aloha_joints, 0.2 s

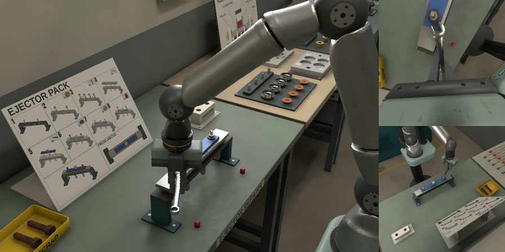R joints 7 19 28 114 -12 50 90, 461 134 140, 0 0 -100, -89 -46 0, 12. Torso joints 516. Camera 11 841 795, 44 -74 -50, -86 -52 1
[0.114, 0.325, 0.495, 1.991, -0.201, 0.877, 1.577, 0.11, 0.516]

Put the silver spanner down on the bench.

[0.120, 0.303, 0.500, 1.976, -0.184, 0.911, 1.563, 0.00, 0.516]
